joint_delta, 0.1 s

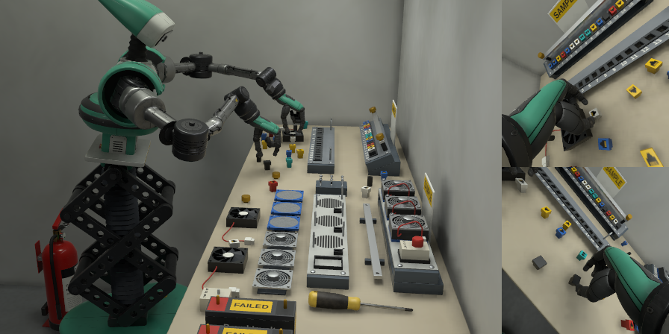R joints 71 53 -66 127 45 -82 60, 477 -117 920, 0 1 -100, 99 14 1, 19, tips 15 23 124, 15 71 125, 6 43 75, -10 41 66, -21 39 60. L joints 95 50 -89 98 61 -61 47, 604 175 921, 0 1 -100, -99 14 0, 17, tips 15 -25 124, 15 -69 126, 6 -43 75, -10 -40 66, -21 -39 60. Torso joints 224. Base. Camera 277 -2071 1509, 7 95 -31, 100 -8 -1

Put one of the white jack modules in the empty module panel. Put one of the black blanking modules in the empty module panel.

R477502486497470520507501t500500500i500500500m500500500r500500500l500500499 L480500494499478518511499t500500500i500500500m500500500r500500500l500500500
